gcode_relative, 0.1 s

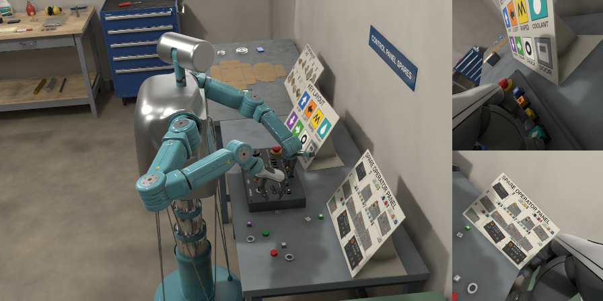R 314 -421 318, 0 0 -100, 100 0 0, 14, tips 15 26 124, 15 67 125, 7 43 74. L 463 57 81, 0 0 -100, -1 -100 0, 10, tips 16 -29 125, 16 -62 126, 7 -45 62. Base. Camera 124 -1700 1304, 3 85 -53, 100 -7 -6

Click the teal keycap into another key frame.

T1 G91 G1 X0.0 Y0.0 Z0.0 A0.0 B0.0 C0.0 S14.0
T2 G91 G1 X0.2 Y0.1 Z4.6 A0.0 B0.0 C0.0 S17.1
T2 M100 (index) -1.0 0.2 -0.1
